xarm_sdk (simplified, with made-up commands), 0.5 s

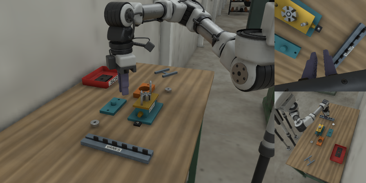R 604 105 1022, -1 0 -100, -70 71 0, 16. Base. Camera 321 667 1316, 35 -83 -43, -92 -38 -2
arm.set_servo_cartesian([604.4, 105.2, 1022.0, 179.8, -0.3, -135.6])
arm.set_gripper_position(123)
base.move(0.0, 0.0, 0.0)

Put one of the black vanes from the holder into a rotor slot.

arm.set_servo_cartesian([630.1, 195.6, 999.1, 179.8, -0.1, -178.4])
base.move(-0.1, 0.0, 0.0)
